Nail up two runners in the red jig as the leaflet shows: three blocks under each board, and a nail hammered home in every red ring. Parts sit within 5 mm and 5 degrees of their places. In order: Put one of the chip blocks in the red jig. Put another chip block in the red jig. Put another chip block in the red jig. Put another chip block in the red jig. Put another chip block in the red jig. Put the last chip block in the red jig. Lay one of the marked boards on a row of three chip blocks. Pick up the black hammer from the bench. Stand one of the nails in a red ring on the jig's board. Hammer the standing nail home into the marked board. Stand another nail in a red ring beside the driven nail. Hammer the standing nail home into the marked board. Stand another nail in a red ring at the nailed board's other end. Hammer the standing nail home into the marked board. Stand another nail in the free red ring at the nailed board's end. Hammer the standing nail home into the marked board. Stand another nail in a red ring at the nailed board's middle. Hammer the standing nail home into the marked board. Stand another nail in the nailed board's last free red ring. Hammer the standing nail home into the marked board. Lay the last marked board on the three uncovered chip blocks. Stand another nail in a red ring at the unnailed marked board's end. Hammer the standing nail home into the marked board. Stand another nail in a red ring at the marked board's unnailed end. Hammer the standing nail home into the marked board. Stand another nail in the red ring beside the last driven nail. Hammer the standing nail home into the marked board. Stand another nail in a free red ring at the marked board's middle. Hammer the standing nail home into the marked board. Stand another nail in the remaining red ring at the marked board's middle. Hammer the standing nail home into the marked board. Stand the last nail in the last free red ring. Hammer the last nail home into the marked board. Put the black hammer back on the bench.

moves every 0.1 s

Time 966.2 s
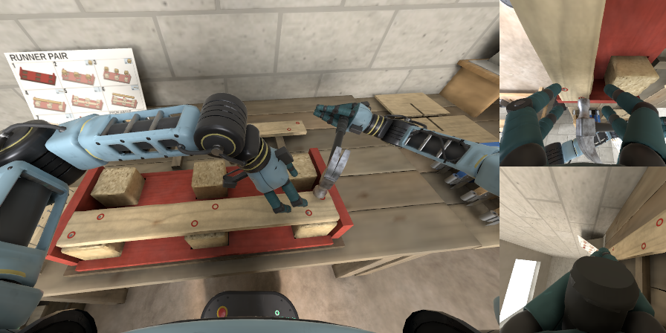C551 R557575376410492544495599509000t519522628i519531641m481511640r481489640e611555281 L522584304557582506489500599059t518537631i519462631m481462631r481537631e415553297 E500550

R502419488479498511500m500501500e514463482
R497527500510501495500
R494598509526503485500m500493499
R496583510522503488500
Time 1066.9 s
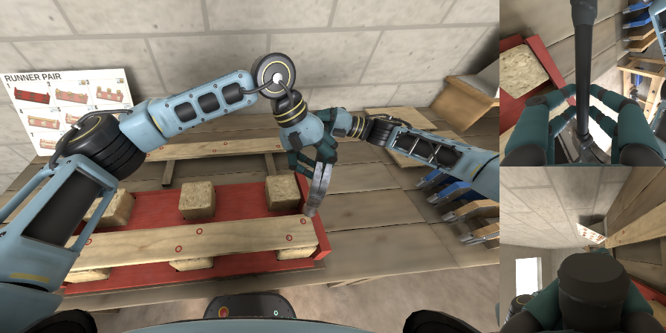C551 R538581366405501530500600495000t519520629i519530641m481515641r481488640e613557279 L538578316554581478578442478013t518514630i519485631m481485631r481515630e439553303 E500550

Rt500525480i500474497m500491498
Rt500525479i500471496m500491498
Rt500527477i500469495
Rt500527476i500465495 Lt501477489i499537476m499537475r499465479
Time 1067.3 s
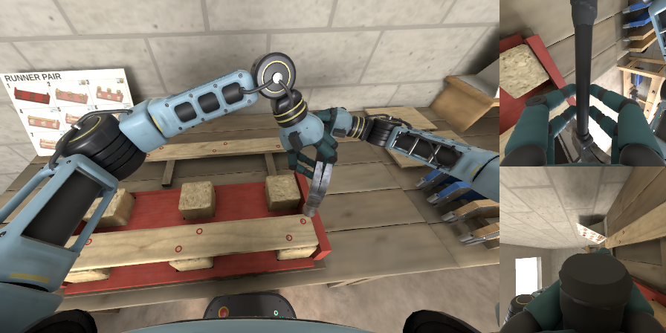C551 R538581366405501530500600496000t519522628i519532641m481508639r481490639e613557279 L538578316554581478578442478013t518515630i519485631m481485631r481514630e439553303 E500550

Rt500528474i500462493 Li499537476m499537475r499465479
Ri500459493 Li499537475m499537474r499465478
Rt500528474i500456491 Lt500477488i499537475m499537474r499465478
Ri500454490 Li499537475m499537474r499465478
Rt500528473i500452489 Li499537476m499536475r499465478
Rt500529472i500450487m500497500
Ri500448486 Li499537476m499537475r499465479
Rt500530471i500446484m500498500 Li499537476m499537475r499465479
Rt500530470i500444483 Li499537476m499537475r499465478
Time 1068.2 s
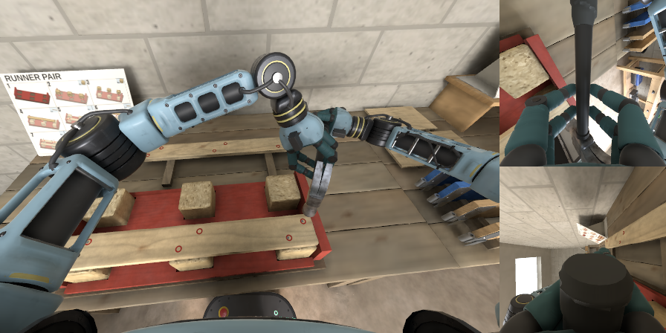C551 R538581366405501530500600496000t519522628i519531641m481512640r481490639e613557279 L538578316554581478578442478013t519515630i519485631m481486631r481515630e439553303 E500550

Ri500442481m500494499 Li499537476m499537475r499465478
Rt500531469 Li499537476m499537475r499465478
Rt500531468i500442480 Li499537476m499537475r499465478
Ri500442481m500493498 Li499537476m499537475r499465478
Rt500532467i500442480 Li499537476m499537475r499465478
Rt500533466 Lt500477489i499537476m499537475r499465478
Rm500498499 Li499537476m499537474r499465478
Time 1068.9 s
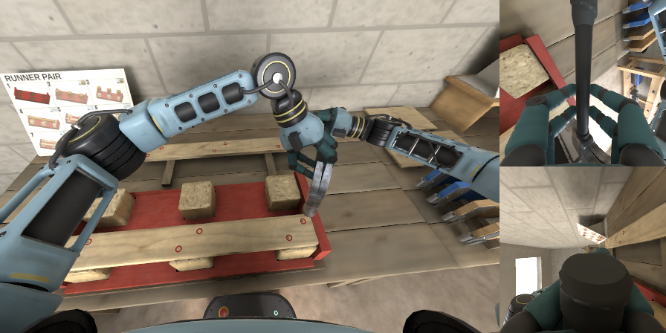C551 R538581366404501530500600496000t519521628i519530641m481508639r481490639e613557279 L538578316554581478578442478013t519515630i519485631m481486631r481515630e439553303 E500550

Rt500533465
Rm500500501
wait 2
Rm500499500
Rm500499500
hold
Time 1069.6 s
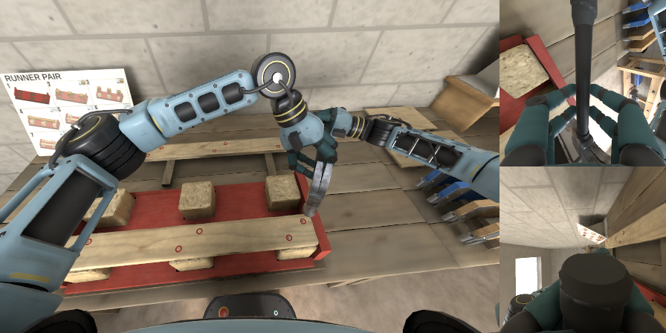C551 R538581366405501530500600496000t519521628i519530641m481514640r481490639e613557279 L538578316554581478578442478013t519515630i519486631m481486631r481515630e439553303 E500550

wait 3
Rm500496499
Li499537476m499537474r499465478
Li499537476m499537474r499465478
Rm500494498 Li499537476m499537474r499465478
Rm500494498 Li499537476m499537474r499465478
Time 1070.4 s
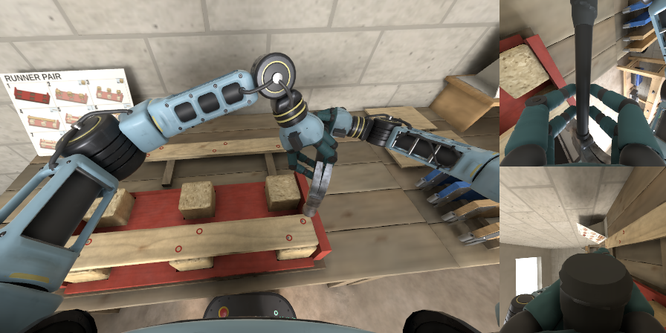C551 R538581366404501530500600496000t519521628i519530641m481511640r481490639e613557279 L538578316554581478578442478013t519515630i519485631m481486631r481515630e438553303 E500550

Rm500494498 Li499537476m499537474r499465478
Rm500497499 Li499537476m499537474r499465478
Rm500499500 Li499537476m499537474r499465478
Li499537476m499537474r499465478
Li499537476m499537474r499465478
Li499537476m499537474r499465478
Li499537476m499537474r499465478
Li499537476m499537474r499465478
Rm500499500 Li499537476m499537474r499465478
Li499537476m499537474r499465478
Li499537476m499537474r499465478
Li499537476m499537474r499465478
Li499537476m499537474r499465478
Li499537476m499537474r499465478
Li499537476m499537474r499465478
Rm500498500 Li499537476m499537474r499465478
Li499537476m499537473r499465477
Li499537476m499537473r499465477
Lt500482492i499531482m499531480r499471483
Lt500493497i499513495m499513494r499488495
Lt500501500i500499500m500499500r500501500
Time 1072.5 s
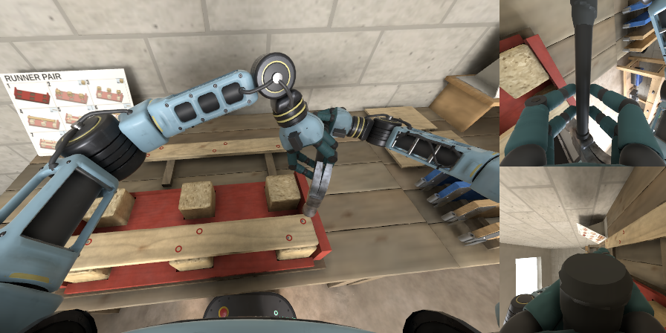C551 R538581366404501530500600496000t519521628i519530641m481510640r481490639e613557279 L538578316554581478578442478014t519515630i519485631m481484631r481515630e438553303 E500550

Lt500503500i500497500m500497500r500503500
Lt500505500i500496500m500496500r500505500
Lt500512500i500489499m500489499r500512500
hold
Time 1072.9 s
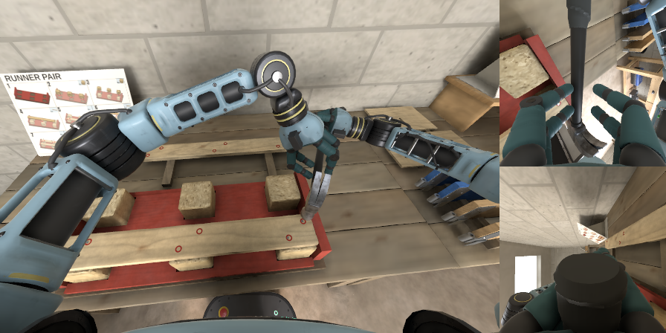C551 R538581366404500529500600499000t519521628i519530641m481514640r481490639e612558279 L538577316554581478578442478031t519524631i519477631m481476631r481523631e438553303 E500550

Rm500492499 Lm500493500
Li500497500
Rm500490498
R499498498m500488498 L498498499
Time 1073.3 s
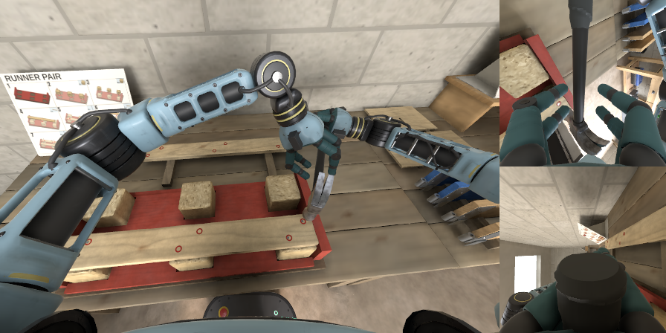C551 R538581366404500530500600499000t519521628i519530641m481514640r481490639e612558279 L538577316554581478578442478040t519528631i519472631m481472631r481528631e438553303 E500550

L490490502
L480480506t500505500i500495500m500494500r500506500
Rm500488497 L473473507499498500500t500510500i500490500m500490500r500510500
Rm500487497 L472472505497495501500i500491500
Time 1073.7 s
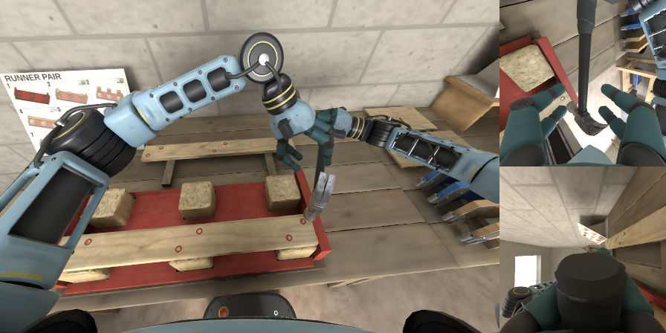C551 R538581366404500530499600499000t519521628i519530641m481512640r481490639e613558279 L532571318555581478578441479053t519535631i519466631m481466631r481534631e435551303 E500550

L478482500494490501500
L485496493491485502500
L489508489490481502500
L490512488489480502500
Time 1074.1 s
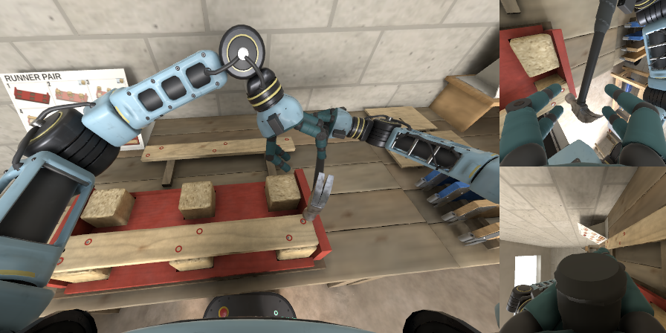C551 R538581366404500530499600499000t519521628i519530641m481510640r481490639e613558279 L527570316557580481581442500059t519538631i519462631m481462631r481538631e428550302 E500550

L490512488489480502500
L490512487488480502500
L491512487489480502500
L491512487489480502500
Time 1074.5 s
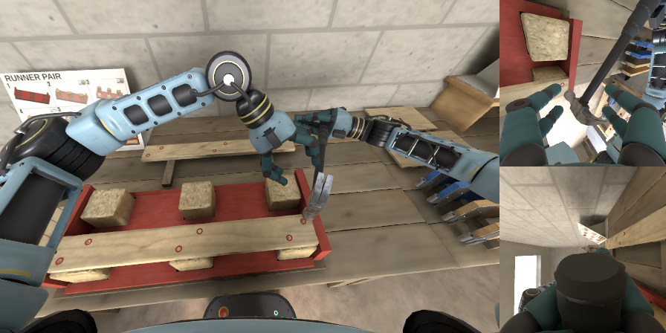C551 R538581366404500530500600499000t519521628i519530641m481510640r481490639e613558279 L524574312560579485579445528060t519538631i519462631m481462631r481538631e421552300 E500550

L491512487489480502500
L491512487489480502500
L491512487489480501500
L491512487489480501500
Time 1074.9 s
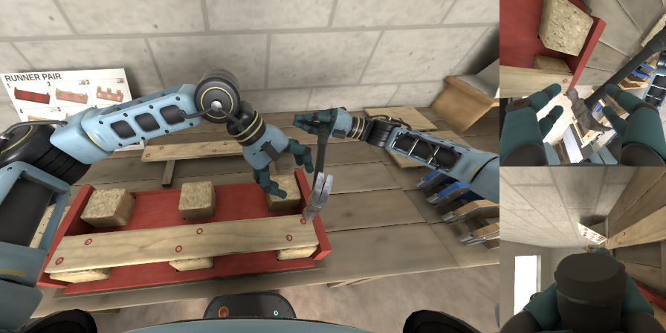C551 R538581366404500530499600499000t519521628i519530641m481510640r481490639e613558279 L521579308562578489569452554060t519538631i519462631m481462631r481538630e415554298 E500550

L491512488489480502500
L490512488489480502500
L491512487489480502500e486498494
L491512487489480502500
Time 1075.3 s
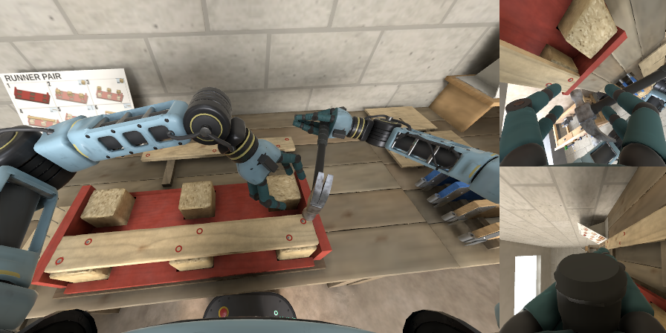C551 R538581366404500530499600499000t519521628i519530641m481510640r481490639e613558279 L519583304563578494554462575060t519538631i519462631m481462631r481538631e410554295 E500550

L491512487489480502500
L491511487489480502500
L491512488489480502500
L491512488489480502500
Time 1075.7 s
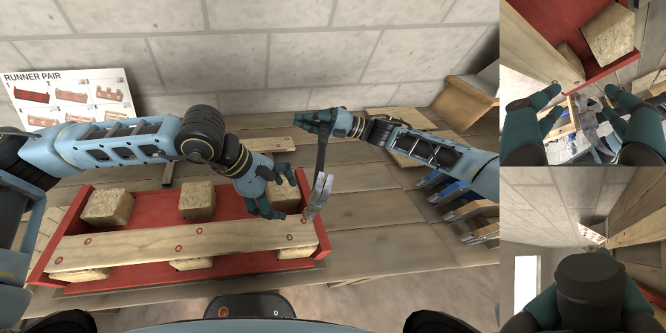C551 R538580366404500530500600499000t519521628i519530641m481510640r481490639e613558279 L516587301562579499534474591060t519538631i519462631m481462631r481538631e407553293 E500550

L491512488489480502500
L491512487489480502500
L491512487489480502500
R499499499 L491512487489480502500
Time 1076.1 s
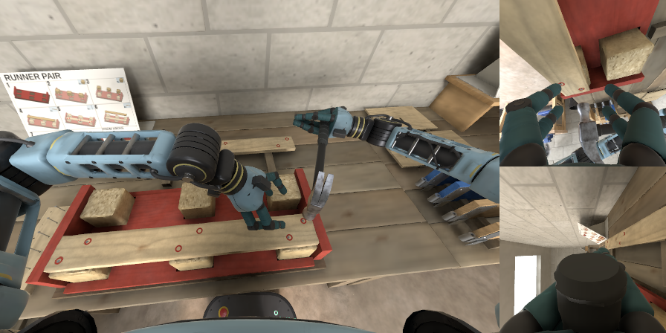C551 R538580366404500530500600499000t519521628i519530641m481510640r481490639e613558279 L513592297560580504510488599060t519538631i519462631m481462631r481538631e404554292 E500550

R499509499493501501500 L491512487489480502500
R500520498491501502500 L492511488489480502500
R500521498491501502500 L494508491492486501500
hold
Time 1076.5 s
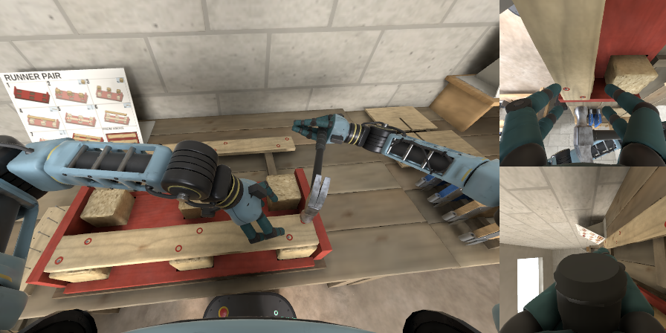C551 R538586366405499531497600496000t519521628i519530641m481510640r481490639e612560280 L511595293557582507489500599060t519538631i519462631m481462631r481538630e403555291 E500550

hold
hold
hold
hold
R498480495494500502500
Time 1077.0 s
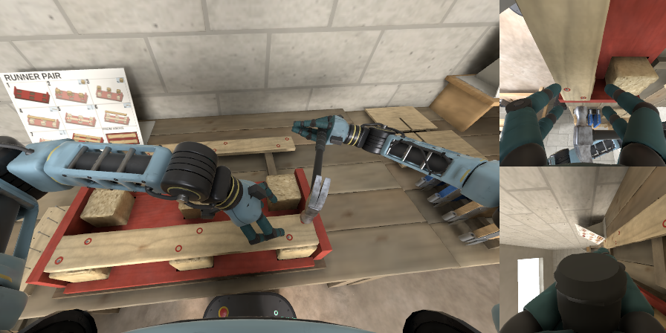C551 R538587366405499531497600495000t519521628i519530641m481510640r481490639e612561280 L511595293557582506489500599060t519538631i519462631m481462631r481538630e403555291 E500550

R497453492490500505500e509478493
R500397487471498511500e516455483 Le501500500
R504362483456496515500e515441479
R502432490475498507500
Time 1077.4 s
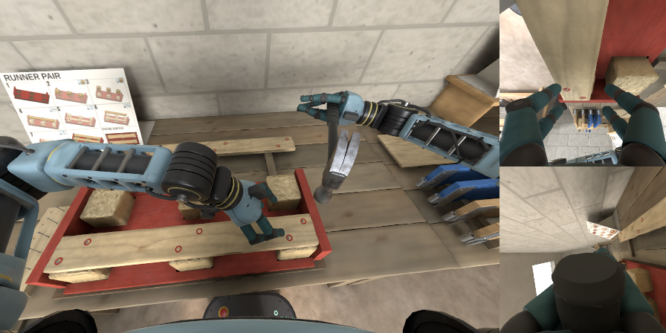C551 R539559363405496530488596474000t519521628i519530641m481511640r481490639e617550274 L511596293557582506489500599060t519538631i519462631m481462631r481538631e403556291 E500550

R496551503512501494500
R491648516542504483500e476563528
R489679521555505480500m500501500r500499500e457584535
R491627511540505485500m500503501e464564524
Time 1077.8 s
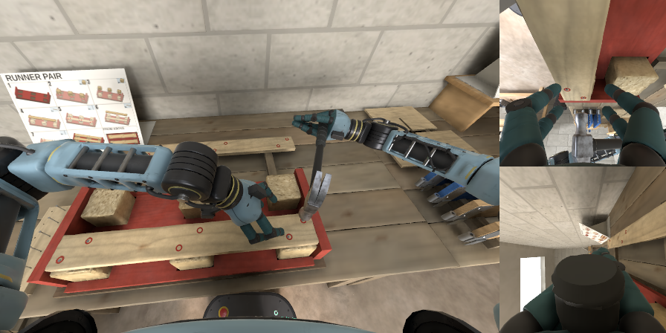C551 R537589367405497531498600506000t519521628i519530641m481509639r481489639e610563281 L511596294557582506489500599060t519538631i519462631m481462631r481538630e403556291 E500550

R497511496502502498500i500451486m500501500r500501500e499504500
R504404484469498508500i500449485r500501500e530449480
R509336478452496516500i500446484r500505500e538424469 Le500500500
R510326478446495519500i500444482r500503500e525425471 L499499498
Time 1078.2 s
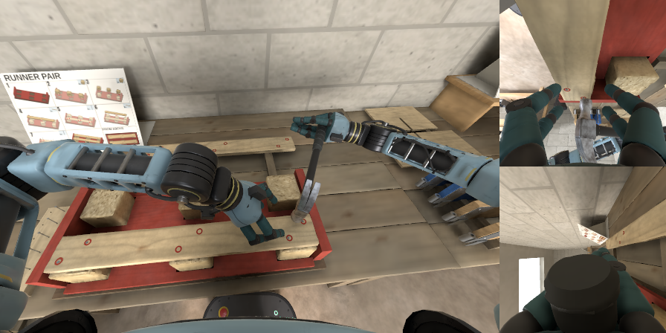C551 R537583365405498531496600496000t519521628i519530641m481516640r481487640e614556277 L511596293557582506489500599060t519538631i519462631m481462631r481538630e403556291 E500550

R504421490473498509500t500533464i500465494m500494499
R496551504514501494500i500462493m500494499
R491648517544504483500i500460492m500496500
R489678520556505480500i500456492m500496500e457585535
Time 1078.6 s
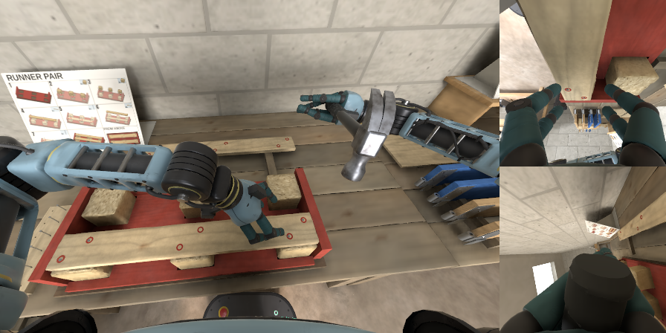C551 R538573365405497530493599486000t519523627i519533641m481513640r481489640e614556279 L511595294557582507489500599060t519538631i519462631m481462631r481538631e403556292 E500550

R491626510540505486500i500454490m500498500e464563523
R496511496503502498500i500457492e499503500
R504404485471499508500t500531465i500454491r500503499e531450478
R510335480454497516500i500451489m500501500r500506499e538425468 Le500501500
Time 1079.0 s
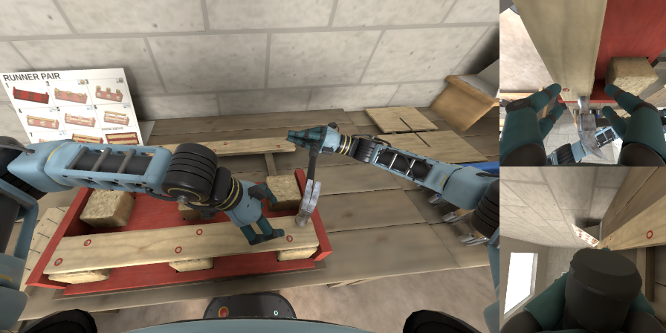C551 R537591366405498531498600502000t519523627i519534641m481512640r481487640e611563280 L511596293557582506489500599060t519538631i519462631m481462631r481538630e403555290 E500550

R511324479447496519500i500450489m500497499r500504499e526427470
R504422490473497509500i500474497m500489498r500502500e509466488
R495550504514501494500i500475498m500489498e492520511 Le501500500
R490647517544504483500i500470497e475563530
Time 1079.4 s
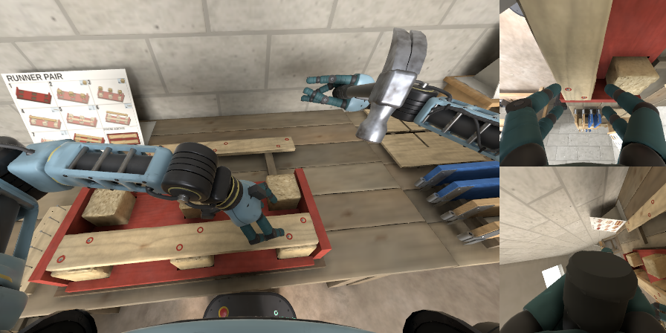C551 R539554363405497530486593466000t519524626i519535641m481513640r481489640e617549276 L511596294558582507489500599060t519538631i519462631m481462631r481538630e403556292 E500550

R489676520556505480500i500465497m500498500r500498500e458585533
R492625510540505486500i500460496r500499500e464564523
R497511496503502498500t500529467m500498500e499505500
R504404485471499508500i500458494m500499500r500507499e530450480
